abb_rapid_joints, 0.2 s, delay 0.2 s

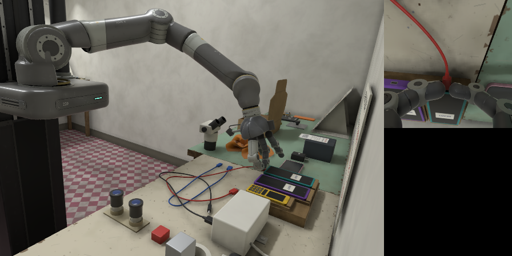R joints -67 72 -57 86 -109 -45 109, 687 284 801, 35 -13 -93, 19 98 -6, 4, tips 0 -16 159, 30 126 155, 0 11 160, -30 126 156. Torso joints 752. Camera 751 -535 1146, -36 89 -28, 92 39 7
MoveAbsJ [-66.5,71.8,-56.8,86.2,-109.0,-45.1,108.8], vmax, fine, tool0;
g_MoveTo 4.4;
Set_thumb [0.0,-16.2,159.0];
Set_index [30.3,126.2,155.3];
Set_middle [0.0,11.5,160.1];
Set_ring [-30.3,126.1,155.7];
Set_torso [752.4];

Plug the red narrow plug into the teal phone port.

MoveAbsJ [-66.2,71.9,-56.8,85.7,-109.0,-45.0,108.6], vmax, fine, tool0;
g_MoveTo 0.0;
Set_thumb [0.0,0.9,147.3];
Set_index [30.3,126.1,155.4];
Set_middle [0.0,-13.2,143.3];
Set_ring [-30.3,126.5,155.7];
